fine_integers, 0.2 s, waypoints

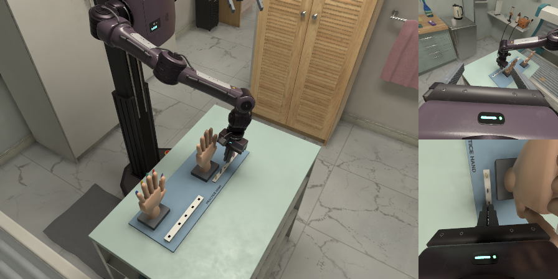R 563 -177 74, -11 -17 -98, -99 3 10, 2. L 416 218 518, 64 -65 -41, -69 -72 5, 110. Base. Camera 968 -987 1107, -36 60 -71, 86 52 0
56253,-17719,7422,20575,-21040,700,190,41595,21789,51804,21664,-8309,13713,11000,0,0,0

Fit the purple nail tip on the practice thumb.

56344,-17073,8138,20562,-21038,692,42,41573,21830,51809,21676,-8318,13710,11000,3,7,2
